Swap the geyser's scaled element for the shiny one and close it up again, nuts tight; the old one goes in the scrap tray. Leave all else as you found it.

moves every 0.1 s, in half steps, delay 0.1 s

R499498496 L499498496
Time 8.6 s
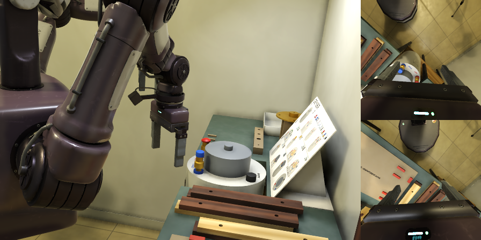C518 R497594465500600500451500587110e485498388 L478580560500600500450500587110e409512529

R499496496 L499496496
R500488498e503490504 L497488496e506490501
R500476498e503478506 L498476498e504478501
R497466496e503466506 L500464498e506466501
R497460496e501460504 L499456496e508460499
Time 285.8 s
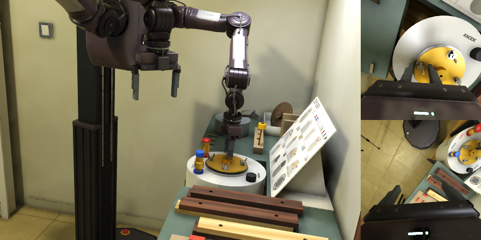C518 R486570512500600499588501547110e418489487 L555639580500600500511500401037e559523638

L499472504
L499468504500498500506
L500466502498488500500
L498466502500476500513
L501462504500468500500
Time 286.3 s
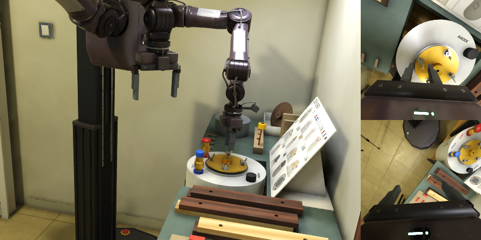C518 R486570512500600499588501547110e418489487 L555631580500600500518500402037e560520641

L501460506500464500517
L505462509500464500500
L510466515500464500500
L517472522500464500500
L522478525500464500500e501490524
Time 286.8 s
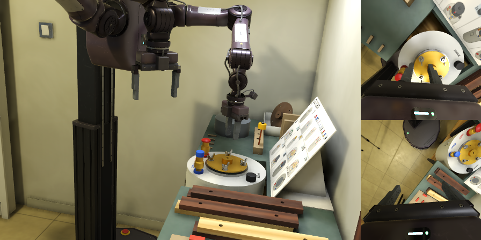C518 R486570512500600499588501547110e418489487 L557621582500600500550500413044e560517647

L524480529500464500500e502488528
L525480531500464500500
L525482531500464500500
L527484530500464500500
L527482530500464500500
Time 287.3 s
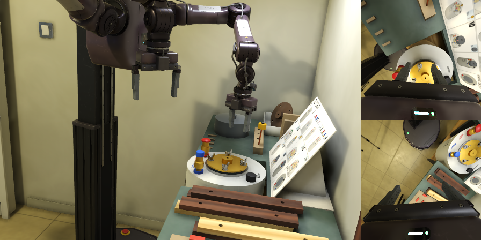C518 R486570512500600499588501547110e418488486 L564616590500600500577500436054e561514656

L527482532500464500500
L527484530500464500500
L527486530500464500500
L527488530500464500500
L527490530500464500500
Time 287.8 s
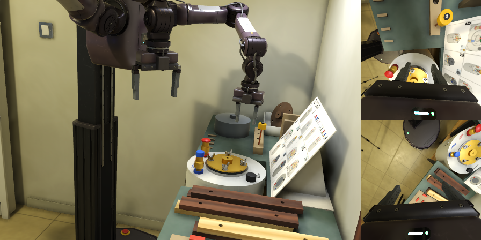C518 R486570513500600499588501547110e418488486 L571612598500600500594500467054e560514665

L527494532500464500500
L527496532500464500500e496496517
L527498532500464500500
L527498532500464500500
L527500532500464500500
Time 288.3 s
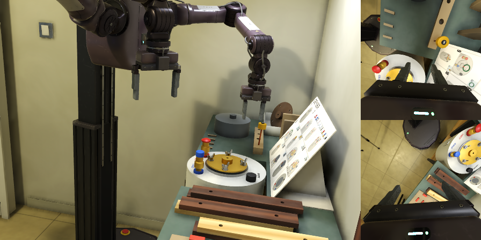C518 R486570513500600499588501547110e418488486 L579611607500600500600500501054e559514671

L527502532500464500500
L529504532500464500500
L529504532500464500500
L529504532500464498500
L527502532500466498500
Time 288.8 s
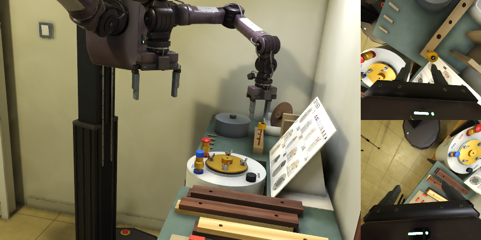C518 R486569513500600499588501547110e418488486 L588612615500600500593500536054e557516677

L522502527500472500500
L515502520500478500500
L508500511500488500500
hold
hold
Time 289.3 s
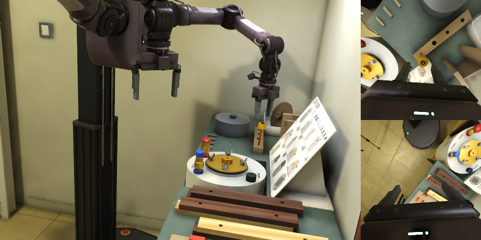C518 R486569513500600499588501547110e418488486 L592613621500600500584500554054e556517680

hold
L503516506496500503500
L507532509493500507500
L505538507495500507500
L500536502
L496528501
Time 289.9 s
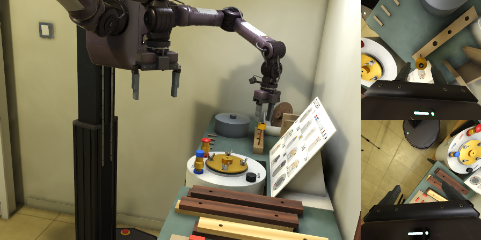C518 R486569513500600499588501547110e418488486 L594619622496600497584505554054e556520679

L496516499e506502487
L496508501
L498502500
hold
L498500500
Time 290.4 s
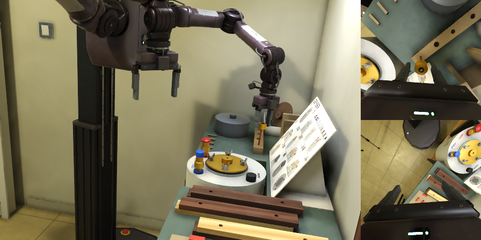C518 R486569513500600499588501547110e418489487 L594624621496600497584505554054e557521678

L498500500500500500493
hold
hold
hold
hold
L498498502500500500493
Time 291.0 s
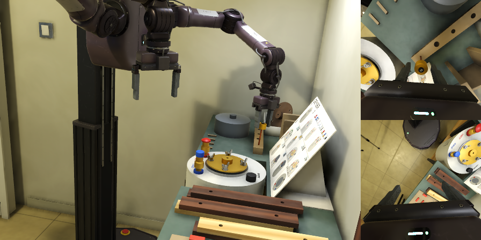C518 R486569513500600499588501547110e418489487 L594624621496600497584505554047e557521678

hold
L498498502500500500493
hold
L498498500500500500493
hold
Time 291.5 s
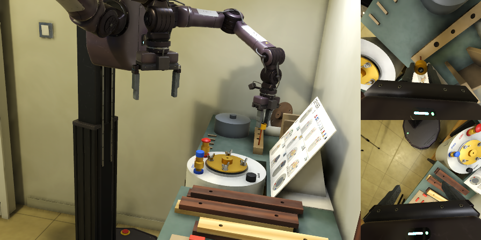C518 R486569513500600499588501547110e418489487 L594624622496600497584505554033e557521678

hold
hold
L498498500500500498493
hold
hold
L498494502
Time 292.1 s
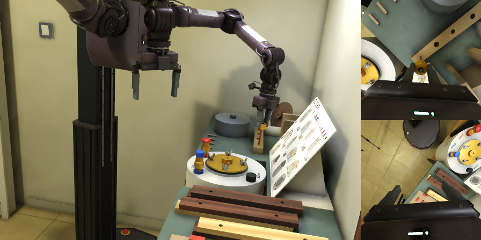C518 R486569513500600499588501547110e418489487 L593624622496600497584505554032e557521678

L498486502
L498476502
L498468502500500500500
L500462502
L500454502
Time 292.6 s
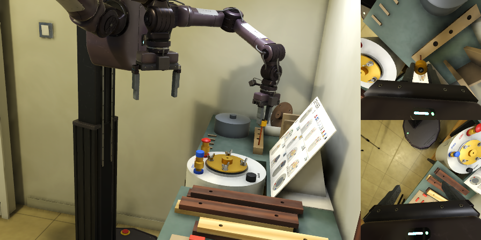C518 R486569513500600499588501547110e418489487 L594619622496600497584505554032e556520679

L493440497
L486434486e500466498
L468454462502500498500e505464479
L448478437e511480462
L439492426e513494454
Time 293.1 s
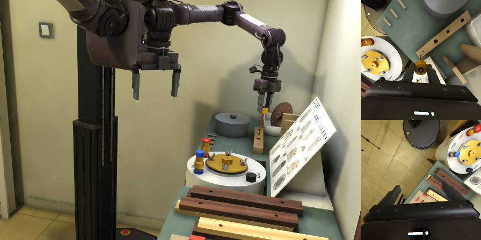C518 R486569513500600499588501547110e418489487 L591605618497600497584504554032e556512680

L438496424e512484446
L438500424500500500500e513486434
L441498426502500498500e511494436
L439498426e509500434
L439498426
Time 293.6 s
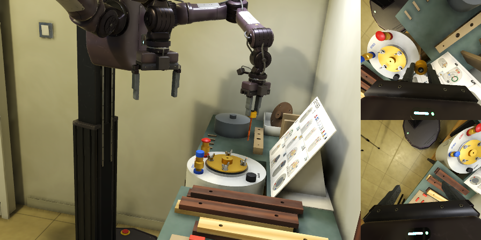C518 R486569512500600499588501547110e418489487 L575604596498600499584502554032e559509665

L438498424500500500500e501494421
L441500426502500498500e496488418
L441500428e492496418
L443502429e489506423
L456514446e489514439
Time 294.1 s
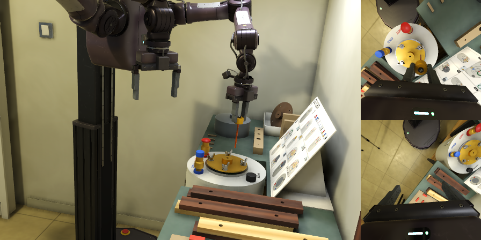C518 R486570512500600499588501547110e418488487 L558604575499600500584501554032e559508644

L471524468e489516453
L486516488500500498500
L496504499
hold
hold
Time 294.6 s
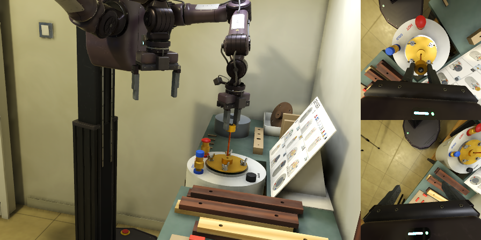C518 R486570512500600499588501547110e418489487 L551608565500600500584500554032e557510634

hold
hold
L501502504
L501506504
L501508504
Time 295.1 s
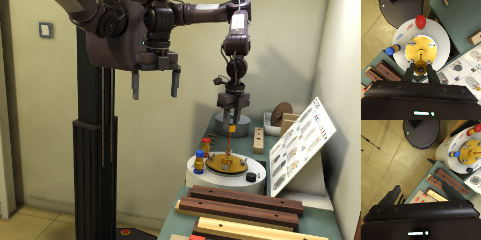C518 R486570512500600499588501547110e418489487 L551609565500600500584500554032e557510634

L500508502
L498508502
L498508502
hold
hold
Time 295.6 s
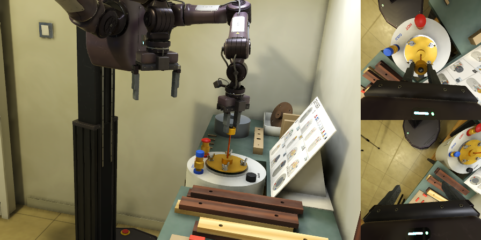C518 R486570512500600499588501547110e418489487 L552611565500600500584499554032e557512633

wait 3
L499498504
hold
L501498504
hold
hold
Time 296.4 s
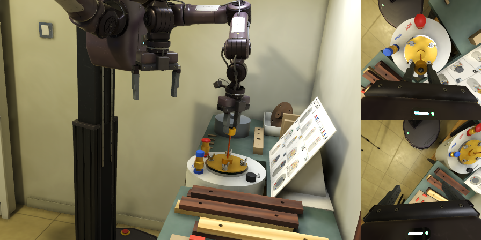C518 R486570512500600499588501547110e418489487 L552611566500600500584500554032e558512633

L498524502
L498550502
L498568502
L499574504
L499568504e494540485
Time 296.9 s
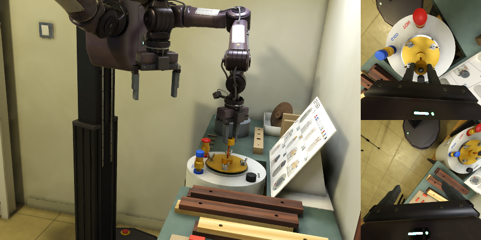C518 R486570512500600499588501547110e418489487 L552623566500600500584500554032e557518631

L498556502e492528485
L498536502
L498518502
L499510504
L499508504
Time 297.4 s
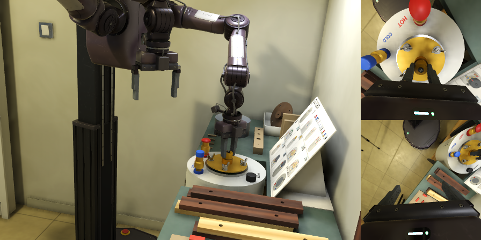C518 R486570512500600499588501547110e418488486 L552635566500600500584500554032e556525628

hold
hold
hold
L501504504500500502523
hold
hold
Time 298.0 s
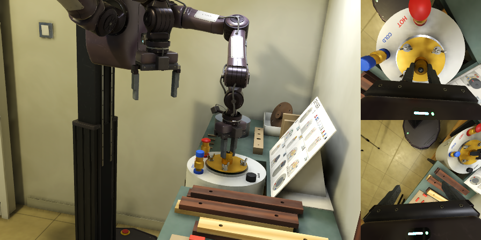C518 R486570512500600499588501547110e419488486 L552635566500600500584500554032e556526628

hold
L498500502
hold
L496490503
L498480502
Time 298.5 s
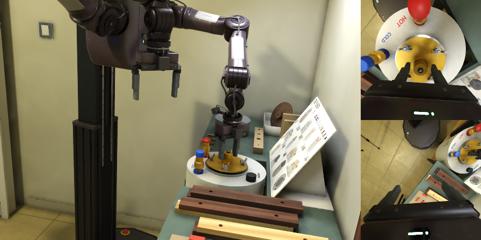C518 R486570512500600499588501547110e418488486 L552636566500600500584500554055e556526628

L500470502
L500460502
L501448508500500500505
L500438516
L504446540e514462540
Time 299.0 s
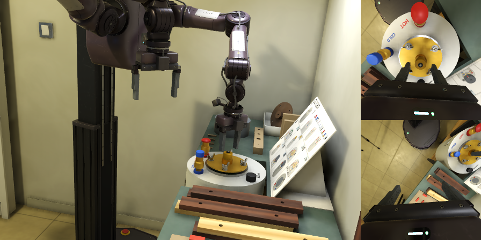C518 R486570512500600499588501547110e418488486 L552627566500600500584500554055e557521631

L513472575e515470564
L518492598
L517498607
L519498606
L517500603e498492595
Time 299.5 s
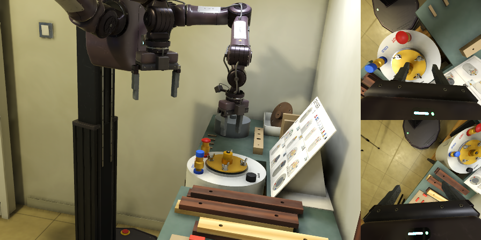C518 R486569512500600499588501547110e418489487 L555619586500600500584500554060e561514651

L517500603e491488590
L517500603500498500500e483490591
L517500603e474506601
L517498605e465516606
L519498604
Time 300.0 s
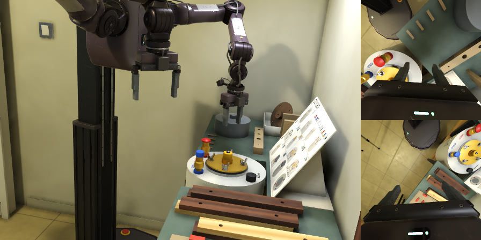C518 R486570512500600499588501547110e418489487 L560620614500600500584500555060e556513679

L519500604e451516592
L519500602e446520585
L517498603
L517498603
L517500603
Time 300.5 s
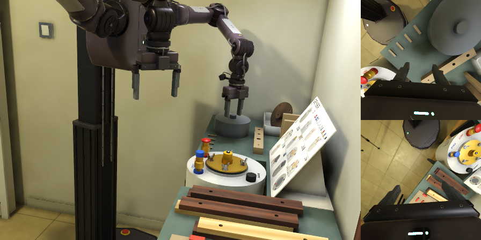C518 R486569513500600499588501547110e418489487 L566619643500600500584501555060e541517705

L519500602
L519498602
L515498591
L512498571
L509498545
